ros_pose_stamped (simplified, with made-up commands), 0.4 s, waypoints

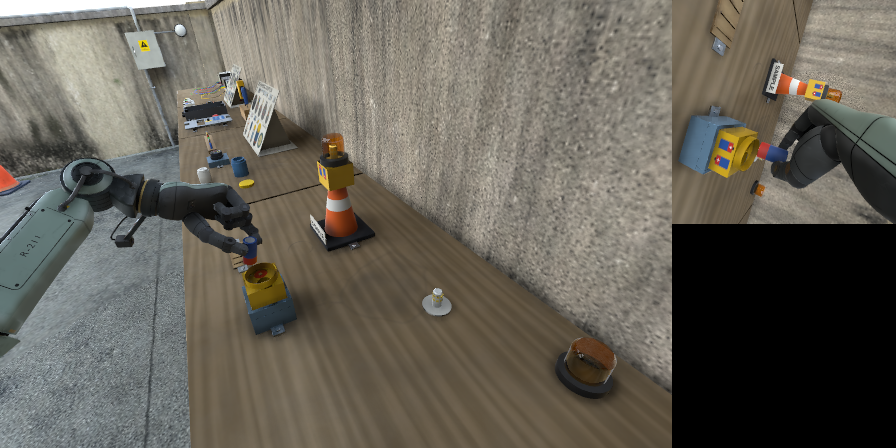R 477 262 169, 64 -58 -51, 63 77 -8, 10, tips 20 35 148, 21 73 150, 9 54 75, -13 51 68. Base. Camera 559 -261 503, 14 84 -53, 97 -22 -9
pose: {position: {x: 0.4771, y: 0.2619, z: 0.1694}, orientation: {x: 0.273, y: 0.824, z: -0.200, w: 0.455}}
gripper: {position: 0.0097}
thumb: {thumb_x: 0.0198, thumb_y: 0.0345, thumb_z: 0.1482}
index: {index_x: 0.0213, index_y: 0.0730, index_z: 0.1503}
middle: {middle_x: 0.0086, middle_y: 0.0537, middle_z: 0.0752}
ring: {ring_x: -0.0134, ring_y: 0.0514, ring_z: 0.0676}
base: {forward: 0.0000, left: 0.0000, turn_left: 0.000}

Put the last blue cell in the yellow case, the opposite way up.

pose: {position: {x: 0.4837, y: 0.2339, z: 0.1631}, orientation: {x: 0.309, y: 0.762, z: -0.219, w: 0.526}}
gripper: {position: 0.0000}
thumb: {thumb_x: 0.0212, thumb_y: 0.0525, thumb_z: 0.1432}
index: {index_x: 0.0243, index_y: 0.0541, index_z: 0.1439}
middle: {middle_x: 0.0085, middle_y: 0.0529, middle_z: 0.0768}
ring: {ring_x: -0.0134, ring_y: 0.0514, ring_z: 0.0675}
